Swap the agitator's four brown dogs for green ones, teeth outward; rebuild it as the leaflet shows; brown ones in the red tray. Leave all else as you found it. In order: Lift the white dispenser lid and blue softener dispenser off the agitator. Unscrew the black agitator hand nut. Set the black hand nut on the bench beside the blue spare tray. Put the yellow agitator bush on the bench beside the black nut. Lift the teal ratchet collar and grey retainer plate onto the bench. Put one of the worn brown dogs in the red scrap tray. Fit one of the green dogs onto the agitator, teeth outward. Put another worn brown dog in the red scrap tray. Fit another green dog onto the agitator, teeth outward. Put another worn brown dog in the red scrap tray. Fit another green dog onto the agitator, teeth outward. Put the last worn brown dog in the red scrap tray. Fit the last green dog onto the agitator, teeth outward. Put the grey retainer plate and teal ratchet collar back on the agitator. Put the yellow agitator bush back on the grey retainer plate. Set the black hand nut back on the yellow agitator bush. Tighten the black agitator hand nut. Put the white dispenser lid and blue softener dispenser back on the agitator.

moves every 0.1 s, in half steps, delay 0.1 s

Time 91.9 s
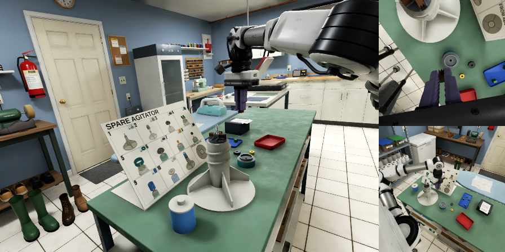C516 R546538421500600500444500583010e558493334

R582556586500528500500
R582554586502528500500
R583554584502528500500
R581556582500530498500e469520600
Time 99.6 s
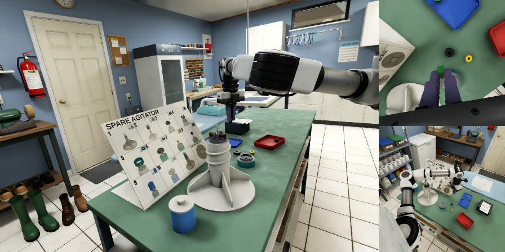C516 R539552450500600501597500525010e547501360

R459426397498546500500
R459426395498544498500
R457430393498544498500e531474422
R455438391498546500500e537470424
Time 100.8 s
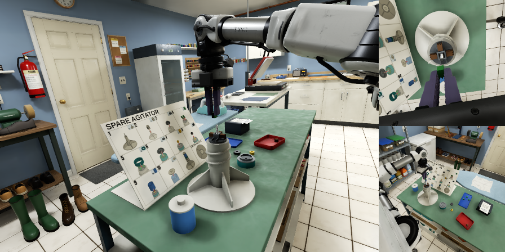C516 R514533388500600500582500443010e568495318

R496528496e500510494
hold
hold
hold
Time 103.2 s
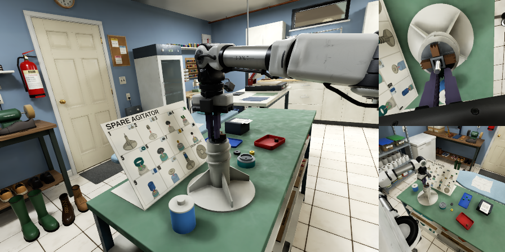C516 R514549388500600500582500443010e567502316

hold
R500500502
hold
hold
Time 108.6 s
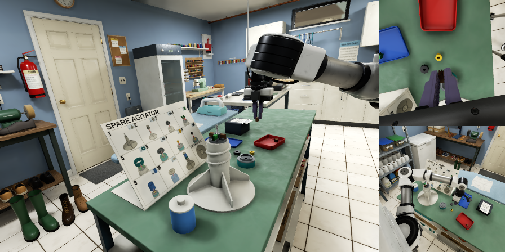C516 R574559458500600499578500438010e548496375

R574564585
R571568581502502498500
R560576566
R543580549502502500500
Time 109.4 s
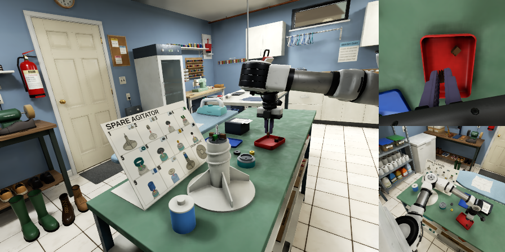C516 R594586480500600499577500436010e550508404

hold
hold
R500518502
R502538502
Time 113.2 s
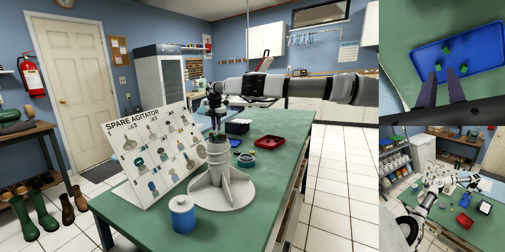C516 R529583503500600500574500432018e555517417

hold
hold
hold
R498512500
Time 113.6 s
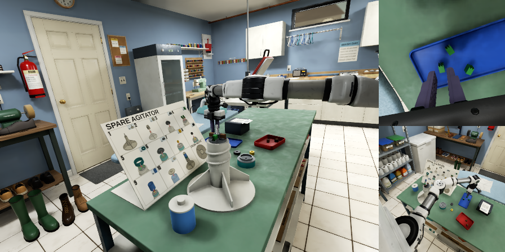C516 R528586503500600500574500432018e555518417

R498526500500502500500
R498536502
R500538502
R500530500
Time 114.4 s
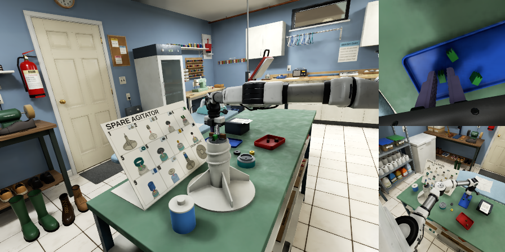C516 R528595503500600500573500432018e556523418

R500500500500500500491
hold
hold
hold
R500500500500500500497
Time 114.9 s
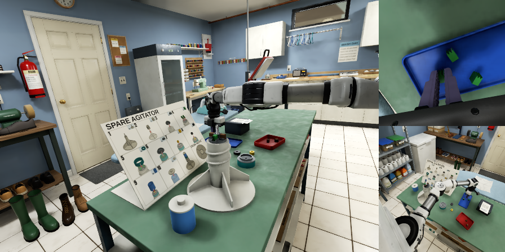C516 R528595503500600500573500432010e556523418

hold
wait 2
R500478500
R500454498
R499426484
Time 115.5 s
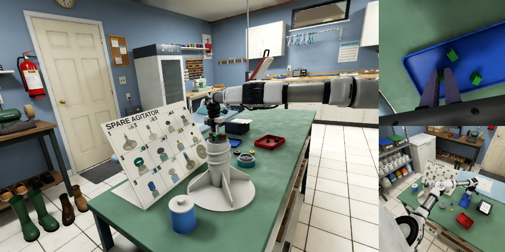C516 R528592504500600500573500432010e555520418

R498412464500498498500
R494406435500496498500
R492412411500496500500
R491420395500496500500
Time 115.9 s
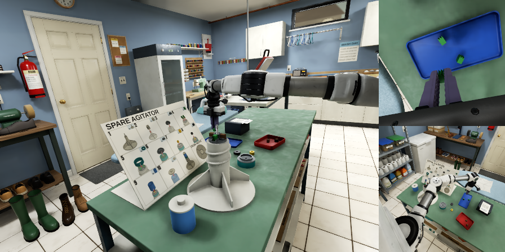C516 R527574494500600500574500433010e550509403

R493422391500496500500
R493424391498496498500
R493424391498496498500
R493424391498496498500
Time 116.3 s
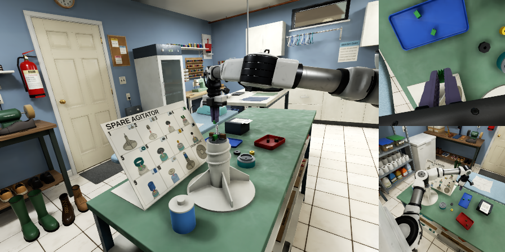C516 R526558472500600500576500435010e547499381

R493424391500496500500
R491424391500496500500
R491426391498496498500
R494430387498496498500
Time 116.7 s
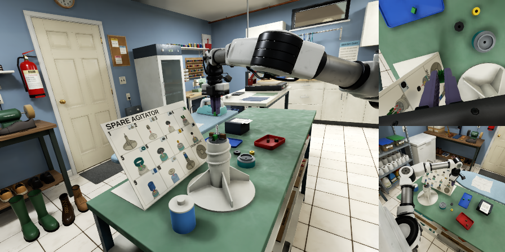C516 R524542449499600501578501437010e551490360

R492438385498496498500
R490450379500494500500
R490464373
R491482371500496498500
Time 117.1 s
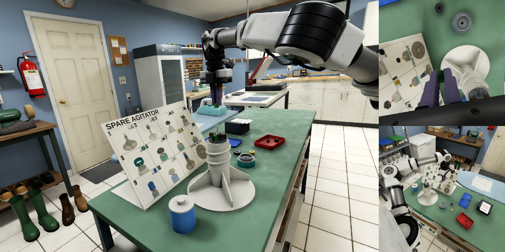C516 R523531425499600501580501440010e559486339

R492494377498496498500
R493510397
R495522424498498500500
R497536456
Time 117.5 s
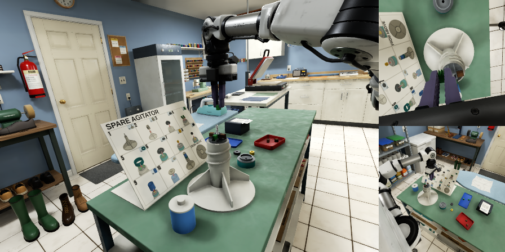C516 R521530402500600500581500441010e567489323

R497538480
R498528496
hold
R500500500
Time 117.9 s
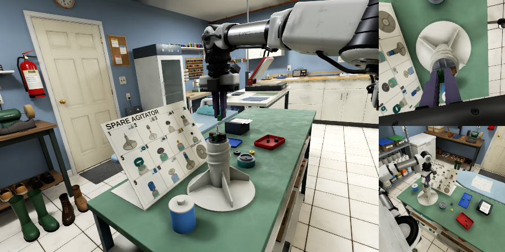C516 R521537398500600500581500442010e567491321

hold
hold
hold
R500512500
R500524500500498500500
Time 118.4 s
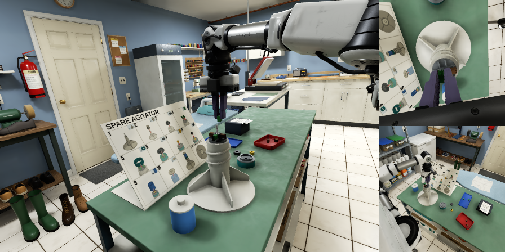C516 R521537398500600500581500442010e567492321

R500536500
R498542500
R498538498
R500528498
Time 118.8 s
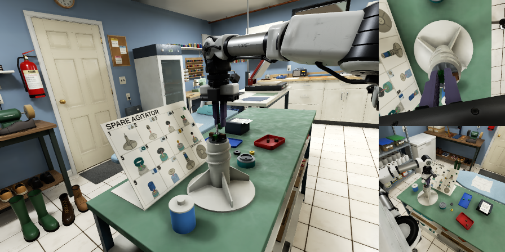C516 R520545397500600500582500443010e566495320

R500514500
R500506500
hold
R500500500
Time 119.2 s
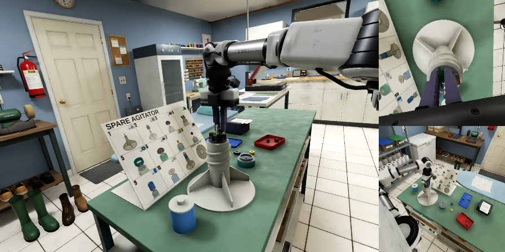C516 R521547397500600500582500443010e566496319

R500500500
R500504500
R500510500
R500514500
R500514500
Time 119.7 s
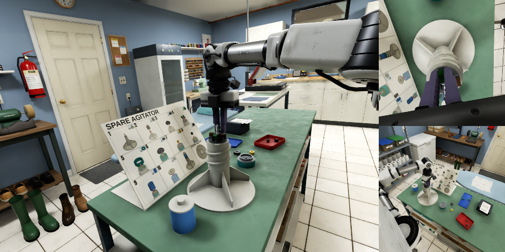C516 R521549397500600500582500443010e566497319

R500510500
hold
hold
R498502498
R496500496502500500508
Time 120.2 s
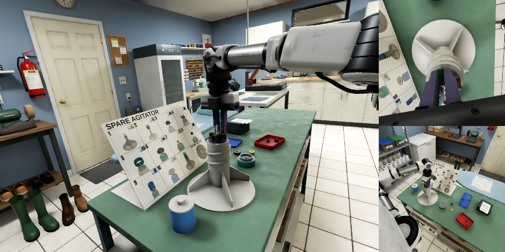C516 R520550397500600500582500442010e566497319

hold
R500500498500500500500
hold
R500496502
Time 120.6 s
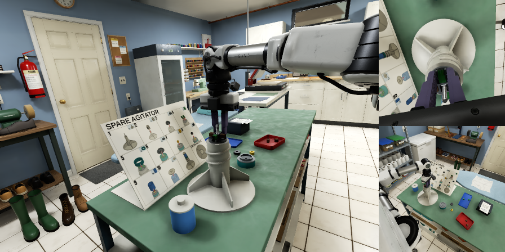C516 R520550397500600500582500443018e566498319

R500482502
R500464502500498500500
R502452500500490500500
R502452498500478500500
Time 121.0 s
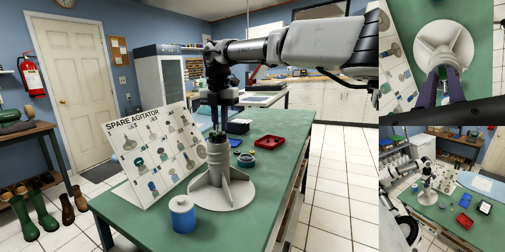C516 R520543397500600500583500445018e567494320

R503466492500458500500
R503480488500438500500
R503490486500424500500
R503494486502420500500e511494491
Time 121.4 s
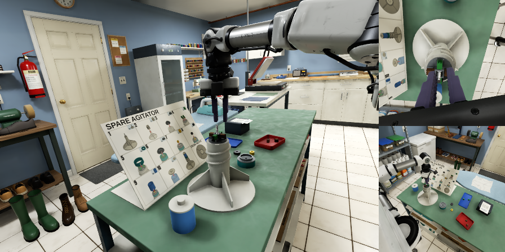C516 R521538395500600500598500482018e570489319

R503496486502418500500e509500489
R503498486500416500500e509498491
R503498486500416500500e507506490
R503498486500418500500e509504489
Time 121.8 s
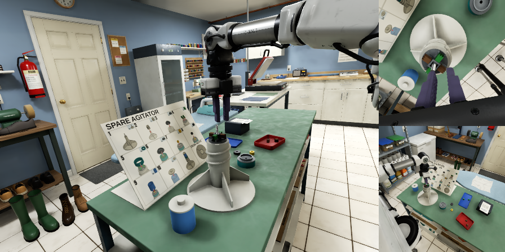C516 R521538392500600500591500541018e571489317

R501500488502426500500
R501502488500436500500e509496493
R503508492500452500500e499518492
R500510494500468500500e497520492
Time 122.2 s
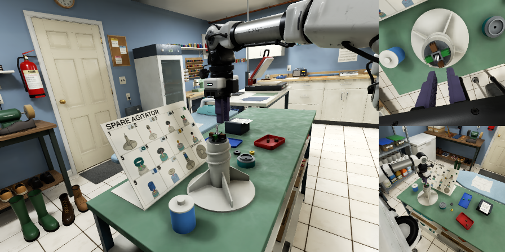C516 R522538390500600500563500578018e573490315

R500508498500484500500
hold
hold
hold
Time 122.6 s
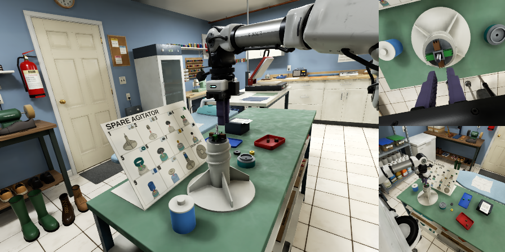C516 R522539389500600500557500582018e572491315

R500514500500498500500
R500528500
R500538500
R500540500
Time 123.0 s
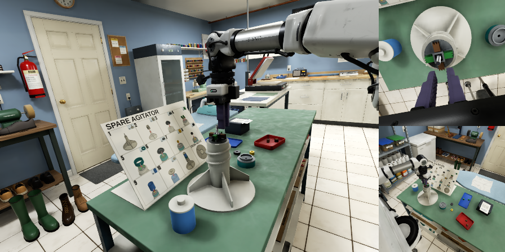C516 R522544390500600500557500582018e572493314

R500534498
R500522500
R500512500
hold
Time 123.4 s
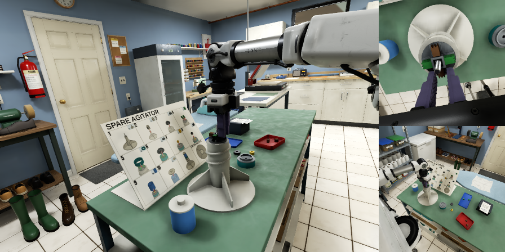C516 R522549389500600500557500582018e572495314

hold
R500498500500500500491
hold
hold
hold
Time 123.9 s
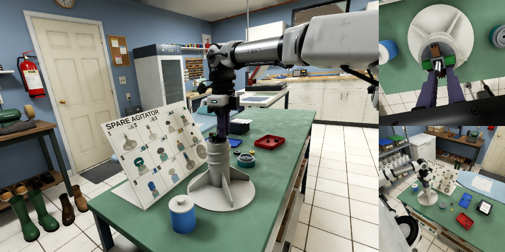C516 R522549389500600500557500582010e572495314

R500500500500500500497
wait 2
R500482500
R500458500
R502434502
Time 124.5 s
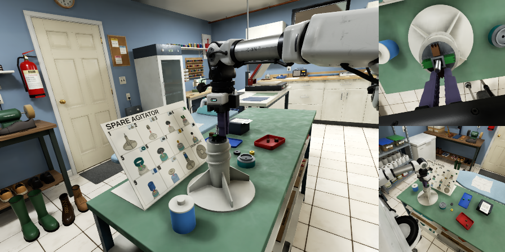C516 R522545389500600500557500582010e572493314

R506424506500498500500
R519436521500496500500
R535458540500494500500e489490517
R556480564500490500500e476508522
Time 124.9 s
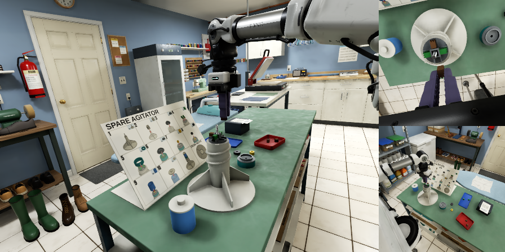C516 R526532394499600500555500584010e572488317

R571496581500486498500
R578508589500486498500
R582518594500486500500e467494546
R582532592502484500500e454516553
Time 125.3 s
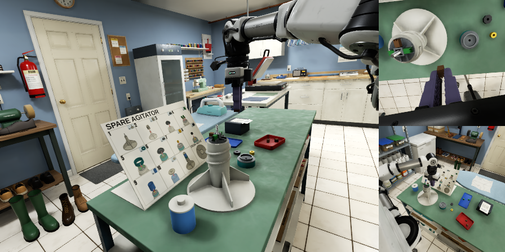C516 R541533411500600499546501589010e566486325

R578544591502484500500e456512559
R574554587502484498500e451526567
R574560585500484500500e449534575
R573564583502486500500e458520581
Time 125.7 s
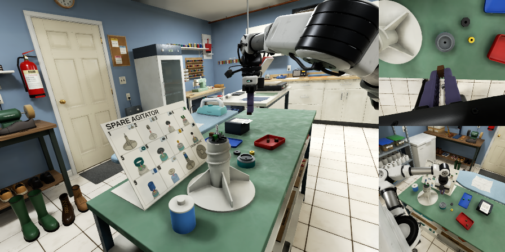C516 R558544430500600500535500594010e556492340

R573566583502486500500e468504588
R573564583502484498500
R575564583502484498500
R572564585502486500500
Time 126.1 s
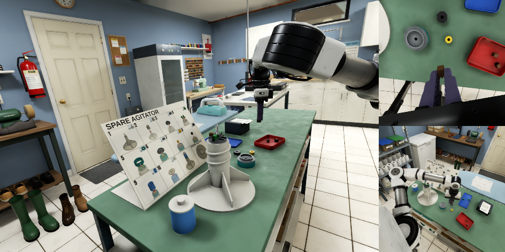C516 R573557447500600500525500597010e550492359

R573564583500486500500
R573564583500484500500
R569568579502486500500e498530614
R558576566502488500500
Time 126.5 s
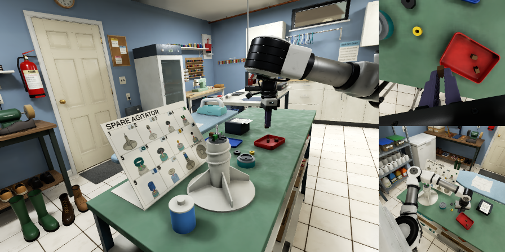C516 R586569462500600499515501599010e548494378

R543580549502492498500
R524568530
R511548515
R504526506
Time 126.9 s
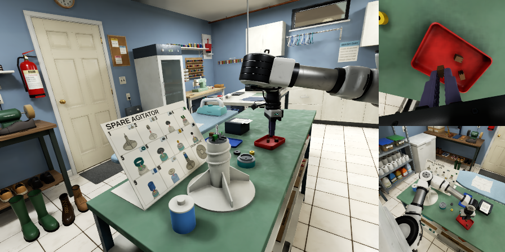C516 R594585471500600500511500599010e549503396

hold
hold
hold
hold
R496518498
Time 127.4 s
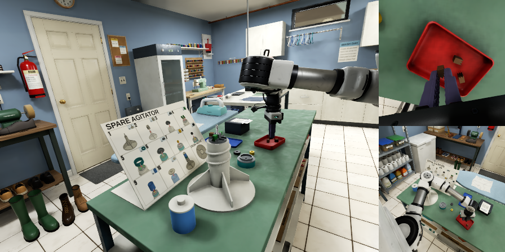C516 R594586471500600500511500599010e549504397

R496536498
R496544498
R500536500
R500520500
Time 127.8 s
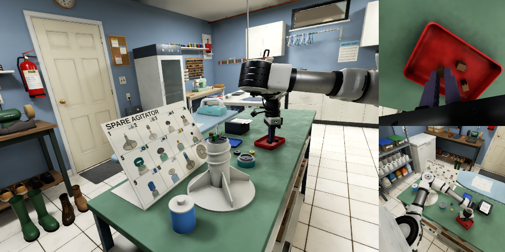C516 R594594471500600500511500599010e548507397

hold
R500504498
hold
R500500500
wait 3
R500500500500500500508
hold
hold
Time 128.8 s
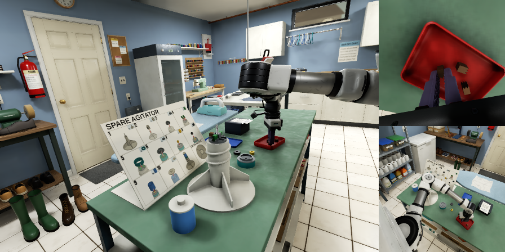C516 R594595471500600500511500599010e548508398

hold
hold
hold
hold
R500486500
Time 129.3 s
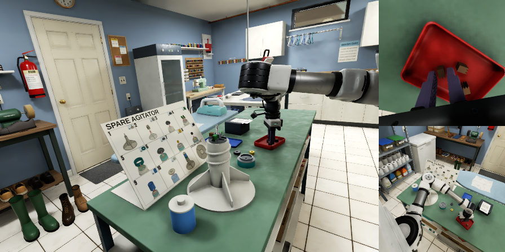C516 R594595471500600500511500599018e548508398

R500466498
R494444500500498500500
R484432505500496500500
R459446515500494500500
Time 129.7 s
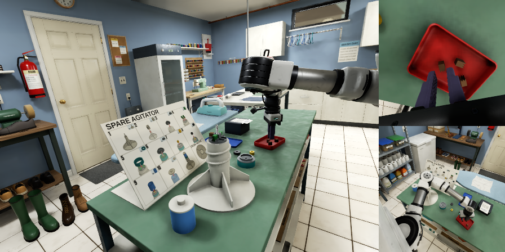C516 R592584471500600500510500600018e549502395

R432470524498490500500
R406488532498484500500
R387496539500480500500
R377500542500480500500
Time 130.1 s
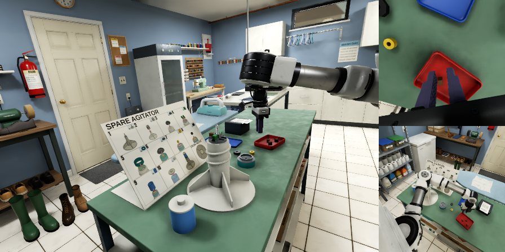C516 R574580478500600500499500600018e548502393

R375502542500480500500
R375502542500480502500
R379502542502480502500
R395504535502484502500
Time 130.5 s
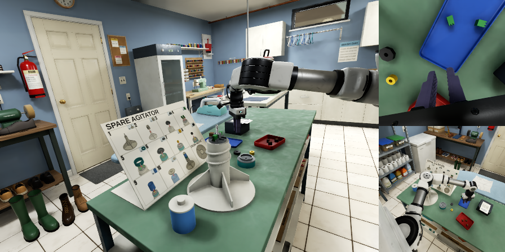C516 R549580486500600500485500599018e548506397

R416510528500486502500
R445522518500490502500
R471532512
R490526505
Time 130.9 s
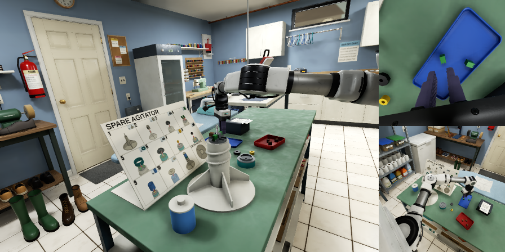C516 R536584491500600500478500598018e549510402

R498512502
hold
hold
R500512500
R500526500
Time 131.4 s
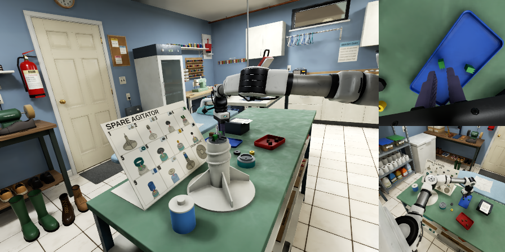C516 R535586491499600500478500598018e549512403

R500536502
R500536502
R500530500
R500520500
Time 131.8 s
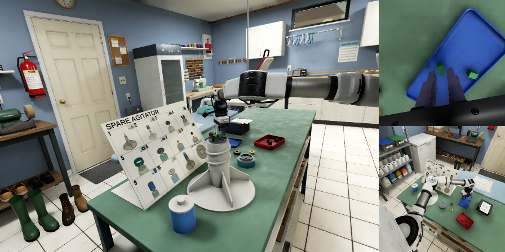C516 R535593491500600500478500598018e549515403

R500510500
hold
hold
R500498500500500498491
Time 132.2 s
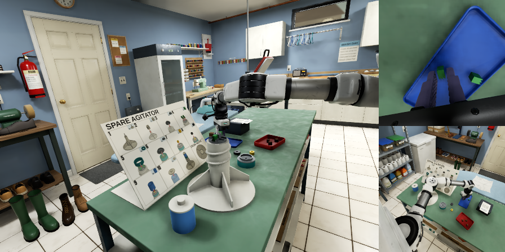C516 R535595491499600500478500598018e549516404

hold
R500500500
hold
hold
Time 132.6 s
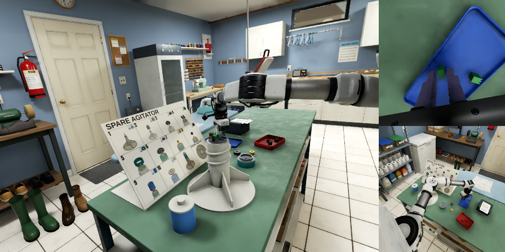C516 R535595491500600500478500598017e549516403

R500500500500500500497
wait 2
R500480500
R500456498
R497428484500504502500
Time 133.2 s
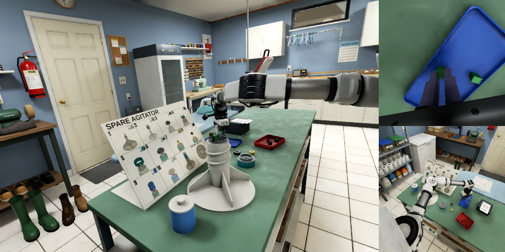C516 R535592491500600500478500598010e549514403

R494412466500508502500
R492406439500514500500
R490412415500520498500e488454413
R487420401500524500500
